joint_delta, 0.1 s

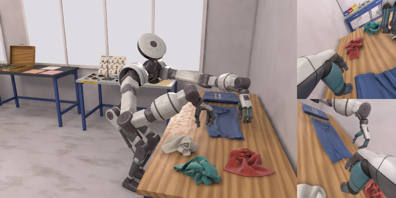R joints 80 56 -22 100 86 -87 -24, 737 -371 949, 0 0 -100, 62 78 0, 50, tips 21 23 153, 30 93 155, 6 93 155. L joints 116 8 -67 57 78 -67 -11, 944 -144 939, 0 0 -100, -56 83 0, 50, tips 21 -23 153, 30 -93 154, 6 -93 154. Torso joints 321. Base. Camera 1130 -1802 1587, -46 83 -31, 87 48 0

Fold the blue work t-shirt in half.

R523470483484521473443501t500500500i500500500m500500500 L495494509487518496459501t500500500i500500500m500500500
